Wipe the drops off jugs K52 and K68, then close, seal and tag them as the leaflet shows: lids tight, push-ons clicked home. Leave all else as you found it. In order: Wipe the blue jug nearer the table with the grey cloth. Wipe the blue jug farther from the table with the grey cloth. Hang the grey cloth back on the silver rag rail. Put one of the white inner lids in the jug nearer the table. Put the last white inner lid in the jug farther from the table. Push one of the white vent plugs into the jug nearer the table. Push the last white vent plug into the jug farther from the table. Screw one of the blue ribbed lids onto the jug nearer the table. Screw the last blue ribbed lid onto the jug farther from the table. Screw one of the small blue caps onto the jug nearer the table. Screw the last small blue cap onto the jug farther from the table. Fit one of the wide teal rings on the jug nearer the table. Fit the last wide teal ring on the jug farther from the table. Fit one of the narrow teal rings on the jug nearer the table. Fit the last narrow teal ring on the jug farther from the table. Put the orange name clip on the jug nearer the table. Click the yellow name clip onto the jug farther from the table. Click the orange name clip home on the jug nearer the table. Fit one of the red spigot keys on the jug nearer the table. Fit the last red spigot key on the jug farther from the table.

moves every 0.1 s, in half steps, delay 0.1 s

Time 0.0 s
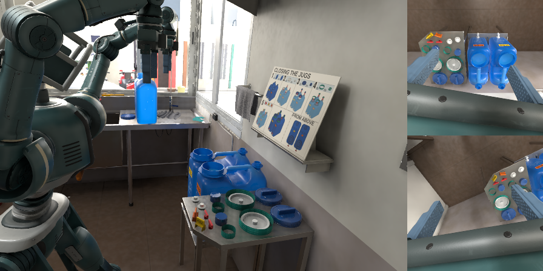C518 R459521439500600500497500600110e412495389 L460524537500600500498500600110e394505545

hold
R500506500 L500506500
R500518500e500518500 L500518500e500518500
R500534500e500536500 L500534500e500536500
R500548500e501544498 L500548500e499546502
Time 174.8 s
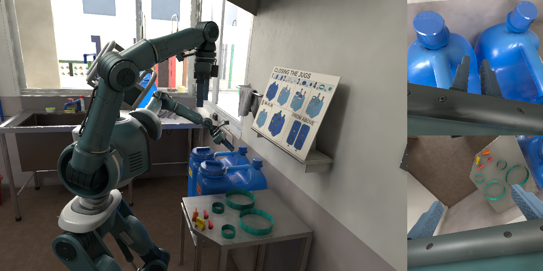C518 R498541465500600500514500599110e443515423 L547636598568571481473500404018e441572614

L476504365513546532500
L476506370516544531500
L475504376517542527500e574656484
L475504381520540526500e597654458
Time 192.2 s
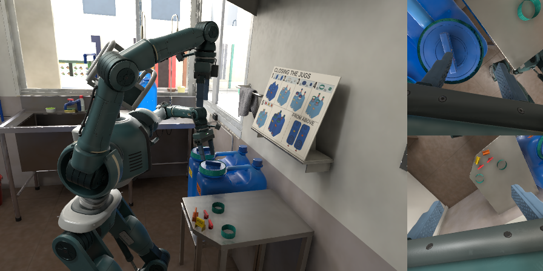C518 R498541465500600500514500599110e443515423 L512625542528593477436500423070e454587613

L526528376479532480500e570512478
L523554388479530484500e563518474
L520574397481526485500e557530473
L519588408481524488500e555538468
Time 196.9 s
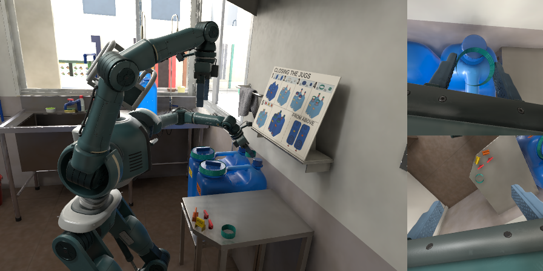C518 R498541465500600500514500599110e443515423 L569629574563577505509500400057e469591607

L521506502502500501500
L544512507
L553514507499500502500
L546514506
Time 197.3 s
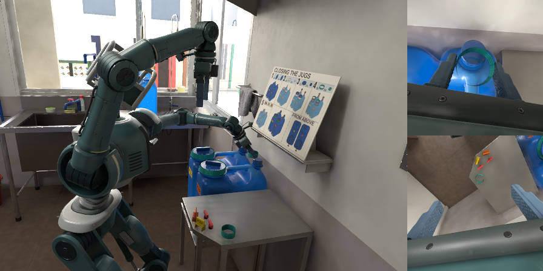C518 R498541465500600500514500599110e443515423 L575631575562578506509500400057e474592604

L528520503500500500500
L509530500
L500536500
L500536500
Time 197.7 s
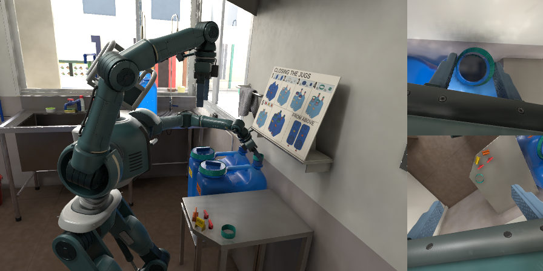C518 R498541465500600500514500599110e443515423 L580636576562578505509500400057e477594602

L500536500
L500532500
L500520500
hold
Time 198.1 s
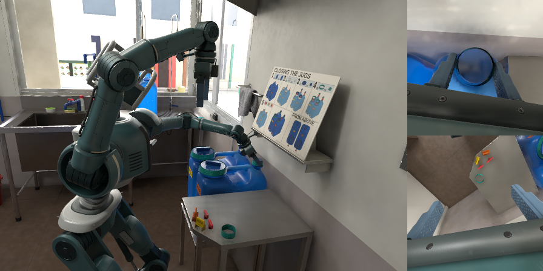C518 R498541465500600500514500599110e443515423 L580643576562578505509500400058e477596602

hold
hold
L498504499501500503511
hold
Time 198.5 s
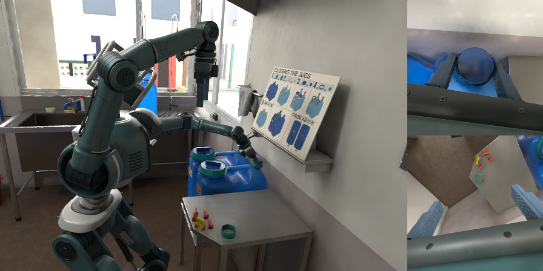C518 R498541465500600500514500599110e443515423 L580643576562578506509500400063e477596602

L500500500500500500500
hold
L485494499
L459484497
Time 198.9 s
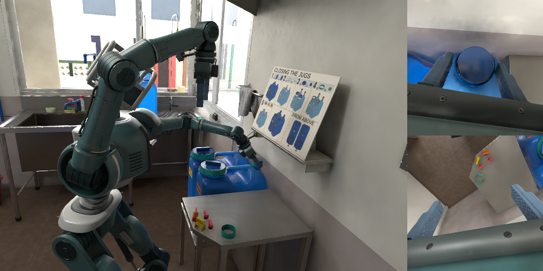C518 R498541465500600500514500599110e443515423 L579643576562578506509500400068e476596602

L428474491
L404468481
L394472460
L399478434
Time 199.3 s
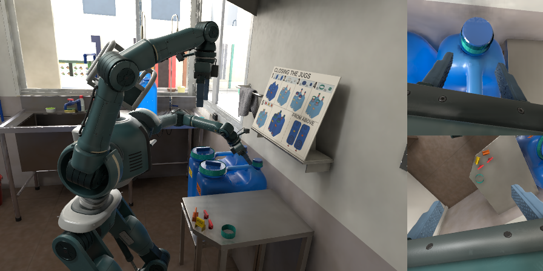C518 R498541465500600500514500599110e443515423 L560637571563578506509500400068e464592609

L413486412499502502500
L427492398
L440498390500504500500e542506481
L452500380e567510467
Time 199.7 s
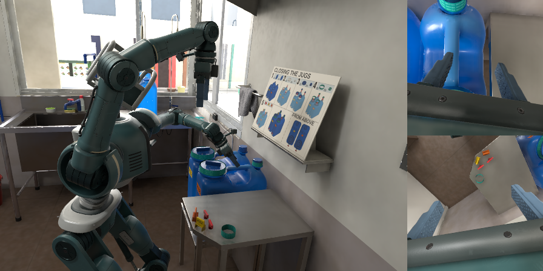C518 R498541465500600500514500599110e443515423 L544635551563578505507501400068e466593609

L458500377e583518453
L459500375499502502500e593518438
L461502376499504502500
L463504377500504500500
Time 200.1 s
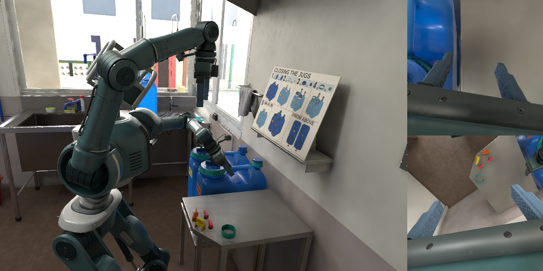C518 R498541465500600500514500599110e443515423 L535635525562578504505501400068e485596596

L466506376
L467514377500502500500
L475520376500504500500e570504379
L479524376e560480376
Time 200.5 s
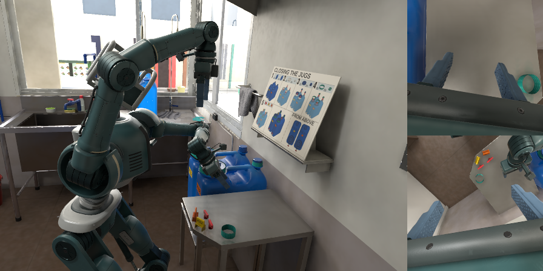C518 R498541465500600500514500599110e443515423 L529638498563578503503501400068e502600571

L484528376498504499500e547474376
L485534377e533478373
L490538382500504500500e519490377
L494540386500504500500e506512386
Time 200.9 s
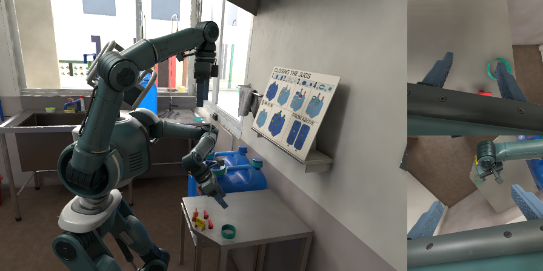C518 R498541465500600500514500599110e443515423 L526645472563578502502501400068e510596544

L499542411e498522418
L508546455
L511538488
L507520499
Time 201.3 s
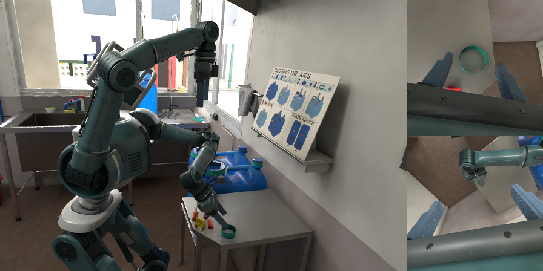C518 R498541465500600500514500599110e443515423 L527653461563578501501501400068e509601532

hold
hold
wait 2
L509522500
L516542499500502500500
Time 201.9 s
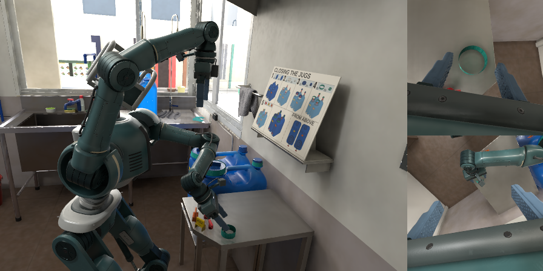C518 R498541465500600500514500599110e443515423 L527654460563578501500500400068e509602532

L521550499
L518544500
L512530499498500499500
L504514500498500499477
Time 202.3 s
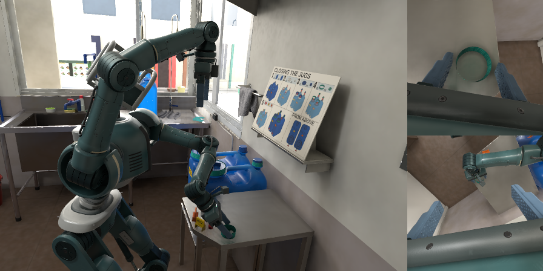C518 R498541465500600500514500599110e443515423 L531664461563578500500501400068e508606532

L500506500
L500504500
hold
hold
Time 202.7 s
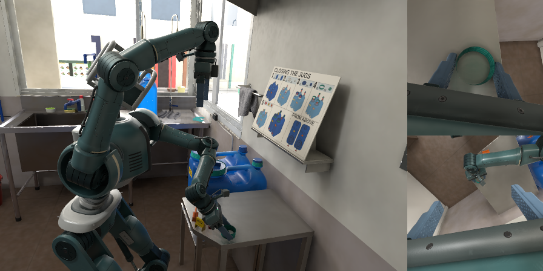C518 R498541465500600500514500599110e443515423 L532665460563577500500500400058e508607533

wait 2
L500470500
L501438503
L503420524
L505424555
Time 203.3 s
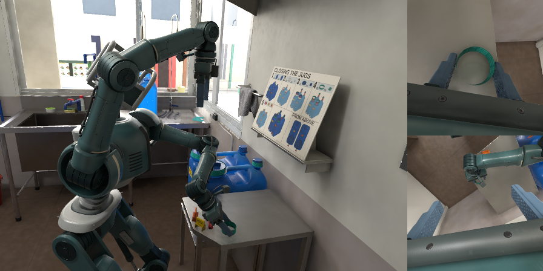C518 R498541465500600500514500599110e443515423 L532657461563577500500500400058e509601535

L510438589e503454590
L510454614
L511464625
L510468627
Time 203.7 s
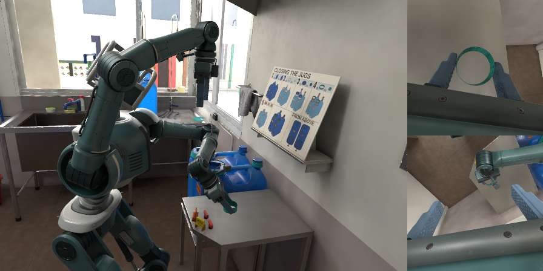C518 R498541465500600501514499599110e443515423 L533644481564577499499500400057e508593559

L510466627
L510466627
L511468625502500501500e423476620
L511470625e411478614
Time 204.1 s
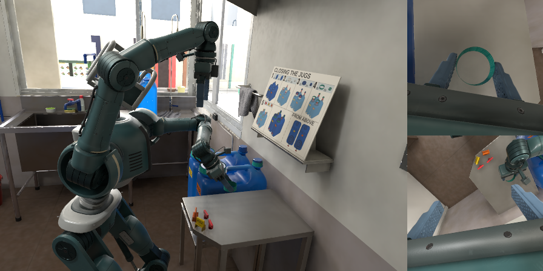C518 R498541465500600501514499599110e443515423 L535637508563577499499500400057e494589586

L510474627e395484605
L509478629
L509484629500502500500
L509486629
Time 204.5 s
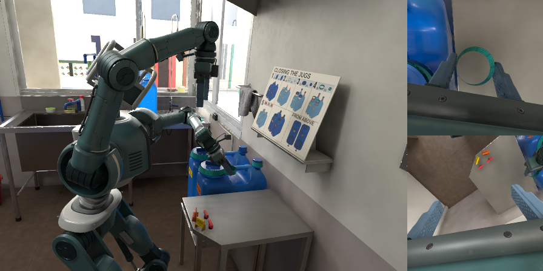C518 R498541465500600501514499599110e443514423 L537632535563577499499500400057e470587606

L508490631502502501500
L508494631502502501500
L508498631502504501500
L508498631e416506515
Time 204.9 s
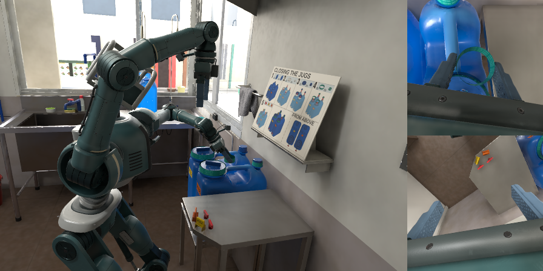C518 R498541465500600500514499599110e443514423 L539630563563578498497500400057e447587615

L507498630500504500500e430508509
L507498628e444506504
L508498631502504501500e462504500
L509500629502504501500e476502499
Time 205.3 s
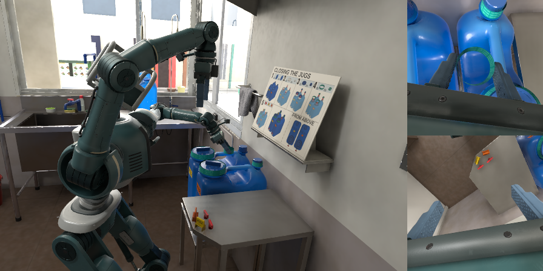C518 R498541465500600500514500599110e443515423 L541629590563578496494499400057e435589616

L510500627e489504499
L517500619503504499500
L536500591
L559500560
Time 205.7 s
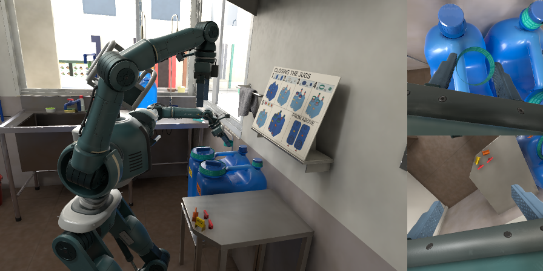C518 R497541465500600500514500599110e443515423 L544629617563578494491500400057e436589616

L566500534
L560500520500500500500
L537500508
hold
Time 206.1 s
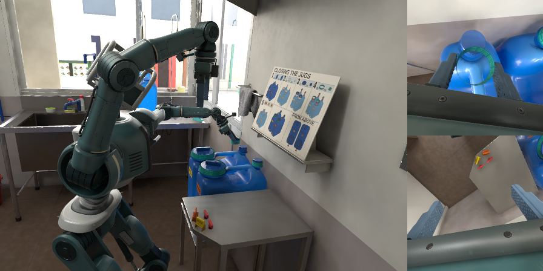C518 R498541465500600500514500599110e443515423 L557629624563578494491499400057e449588614

hold
hold
L521504499
L541508499501500503500
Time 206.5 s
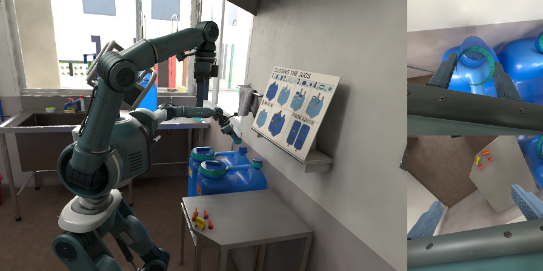C518 R498541465500600500514500599110e443515423 L557629624563577494491500400057e450588614

L548510498
L541510499
L525520500
L509532500
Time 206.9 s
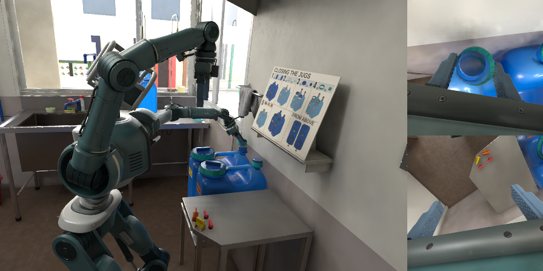C518 R498541465500600500514500599110e443515423 L567632624562578494491500400057e460588611

L499536502
L498536499
L500536500
L500532500
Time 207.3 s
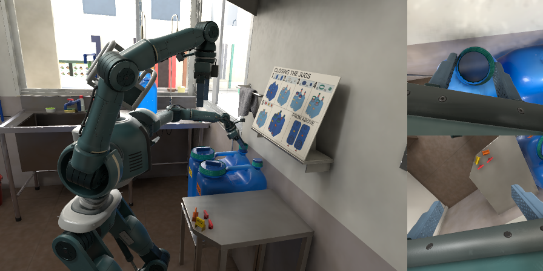C518 R498541465500600500514500599110e443515423 L567639624562578495491500400057e460589611

L500520500
hold
hold
hold
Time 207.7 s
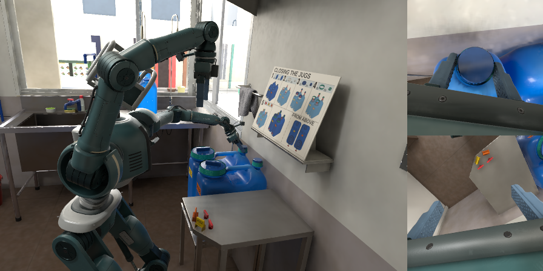C518 R498541465500600500514500599110e443515423 L567643624562578495491500400057e460589611

L500502500500500500511
hold
hold
hold
L484492501
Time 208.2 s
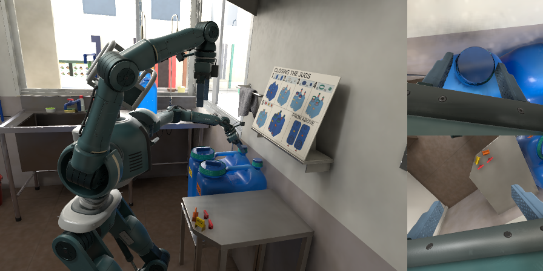C518 R498541465500600500514500599110e443515423 L567643624562578495491500400068e460589611

L457484505
L428472503500502500460
L409464493500506500460
L407458467499512502460
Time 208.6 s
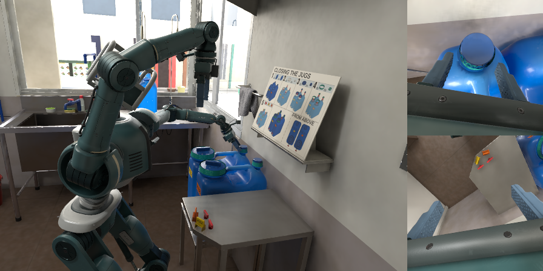C518 R498541465500600500514500599110e443515423 L556639624562578494490500400062e446588615

L419454430501520503464e417504508
Re500500500 L428452404500528504500e436510502
L433454395500532504500
L438458391499532502500
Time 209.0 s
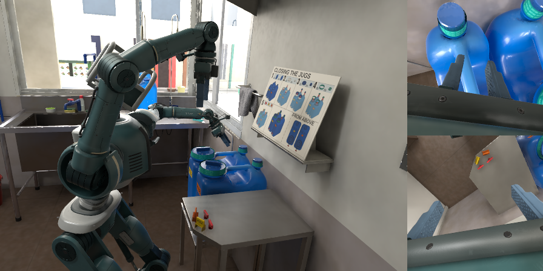C518 R498540465500600500514500599110e443515423 L539629608559579485475501403026e430589616

L440468390499534502500
L444478387500536504500
L449490383500536504500e495508497
L455500379500538504500
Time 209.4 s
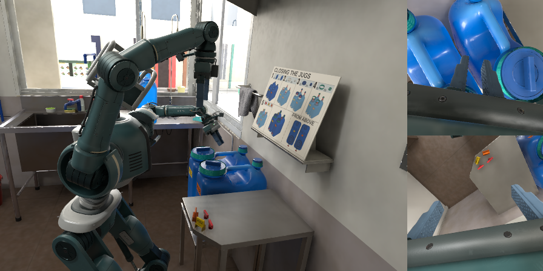C518 R498541465500600500514500599110e443515423 L526623585553580472452501412022e425590616

L458510377500540504500
L462522374500542504500
L464528375501542503500
L464532375501542503500
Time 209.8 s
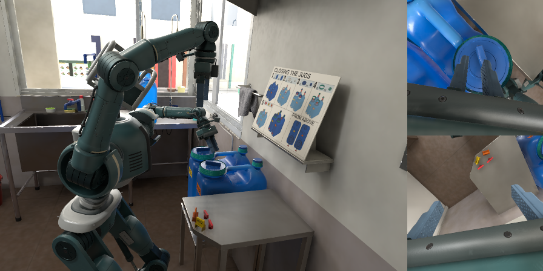C518 R498541465500600500514500599110e443515423 L518626559541582459429500429022e431589616

L465532373501542503500
L467532374501542503500
L466532376502542501500
L463532377502542501500
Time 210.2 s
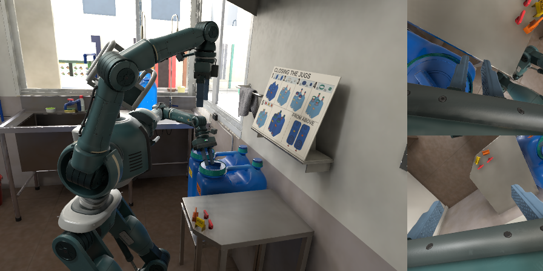C518 R498541465500600500514500599110e443515423 L510633532525583450411500454022e449588614

Re500500500 L463532377502540501500e617500462
L465530378502540501500e624498448
L466530379502542501500
L465532382502540501500
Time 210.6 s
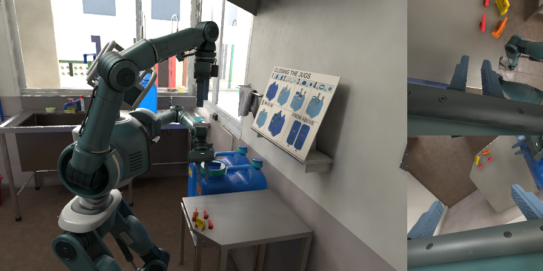C518 R498541465500600500514500599110e443515423 L503639506509584447401500483022e476588603

L466534388500538500500
L475538410500528500500
L488544446500514500500e547520445
L496536478500504500500e520510474
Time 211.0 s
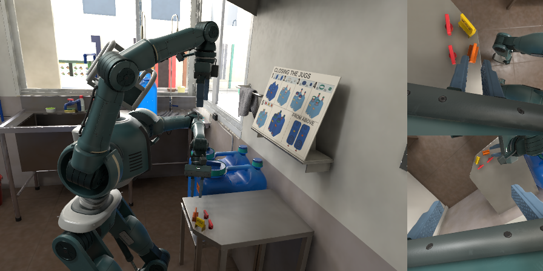C518 R498541465500600500514500599110e443515423 L496647485495585447400499508022e493593587

L501518494e505506494
hold
hold
hold
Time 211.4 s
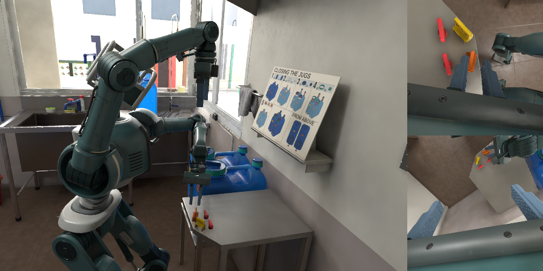C518 R498541465500600500514500599110e443515423 L496651483495585447400499508022e494593586

hold
L502520496
L504538493500498500500
L504542493
L504536493499498497500
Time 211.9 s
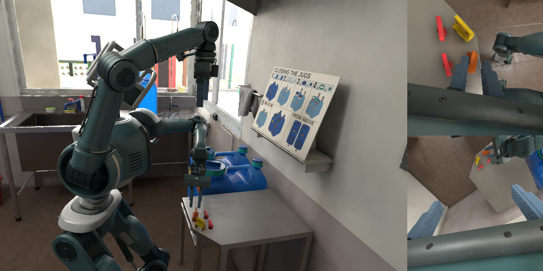C518 R498541465500600500514500599110e443515423 L497656482495585447400499508022e495597584

L501524494499498497500
L499512497500498500478
L501506498
L501504498500500500500
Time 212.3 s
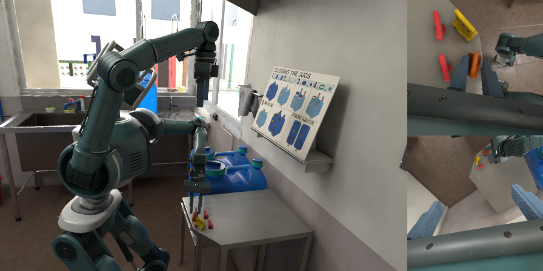C518 R498541465500600500514500599110e443515423 L497660481496585447400500506013e495599583

hold
hold
L500472500
L503438504
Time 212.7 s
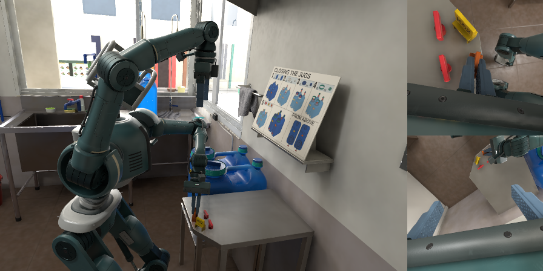C518 R498541465500600500514500599110e443515423 L497660481496585447400500506005e495598584

L513416523498496499500e483452527
L526414545496494500500
L543422572493494501500
L554434591490492502500
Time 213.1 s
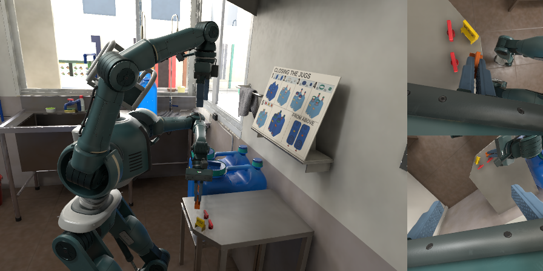C518 R498541465500600500514499599110e443515423 L501643488498583445400500503005e487589594

L560442601490490502500
L559446603491490500500
L559452603491490500500
L560460601489488499500
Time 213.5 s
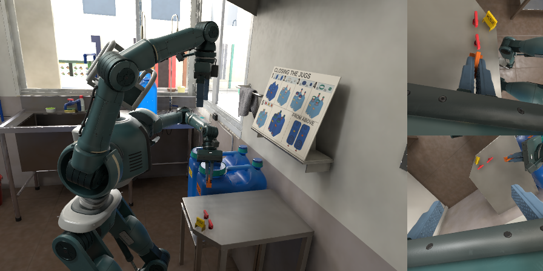C518 R498541465500600500514499599110e443515423 L513630509502579439400500496005e470588607

L562472602489488499500
L562484605491490500500
L562498607491490500500
L563508608489488499500
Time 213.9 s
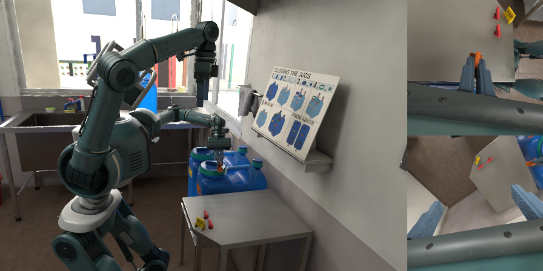C518 R498541465500600500514499599110e443515423 L526625531508574433401500488005e460588611

L563520608490488497500
L563528608490488497500
L562532605490490497500
L560532601492490498500e524504492
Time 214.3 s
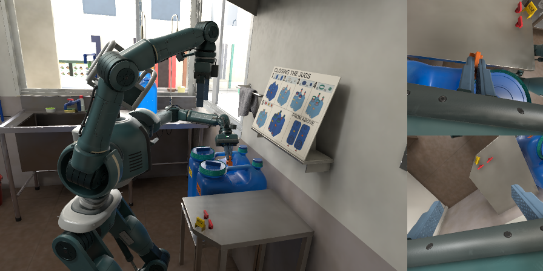C518 R498541465500600500514499599110e443515423 L540629555515568428402500480005e460590611

L548526581494492499500e525502491
L536518557496494498500e523500491
L518512530498496499500e513506493
L506504510e505504498
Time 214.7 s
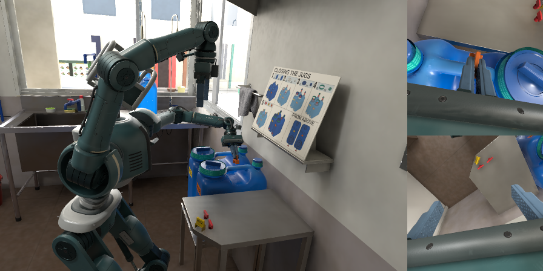C518 R498541465500600500514500599110e443515423 L549634570520564426403500475005e464590609

hold
hold
L501514507524500506500
L502524514544498512500
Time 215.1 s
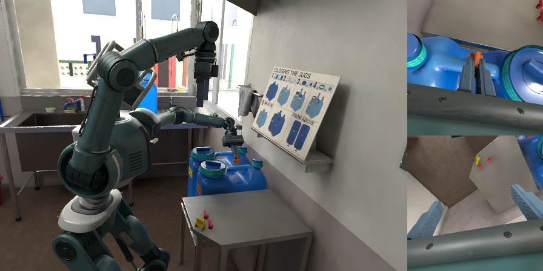C518 R498541465500600500514500599110e443515423 L549635571520565427403500474005e465590609

L502516505534498509500
L502508492516500504500
L504506488518500505500
L504506488529500509500
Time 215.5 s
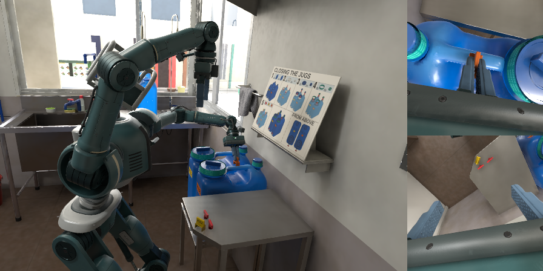C518 R498541465500600500514500599110e443515423 L550638571516581443404500474005e467589608

L504508488537500511500
L503514490537500511500
L501522494526500507500
L498534499512500504500
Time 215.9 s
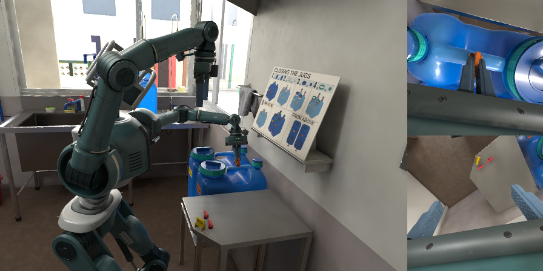C518 R497540465501600500514499599110e443515423 L551637569510593465403501474005e473587605

L495546504
L493556510
L491556509
L493554505508500506500
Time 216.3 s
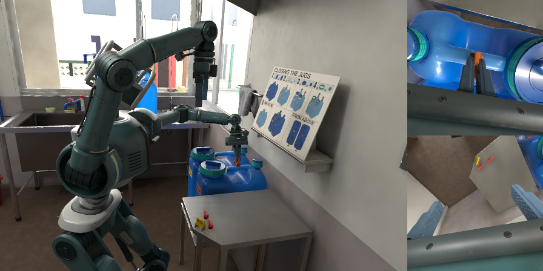C518 R497540465501600501514499599110e443515423 L550638570512593464404502474005e471587606

L496546503
L497538501
L500530500
L501524498
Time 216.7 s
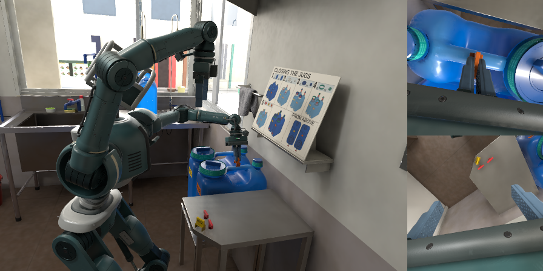C518 R497540465501600501514499599110e443515423 L550638570511593466404501473005e472587605

L501522498
hold
hold
L500508500
